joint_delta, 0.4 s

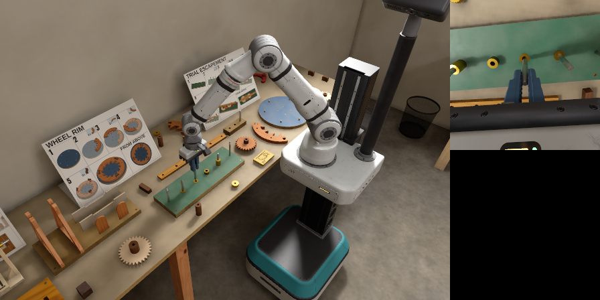R joints 41 34 108 0 37 49, 444 -340 87, 0 0 -100, 100 0 0, 9. Torso joints 563. Base. Camera 1116 444 1113, -55 -50 -67, -67 74 0

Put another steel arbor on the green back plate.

R501505500501497499491 B500500500
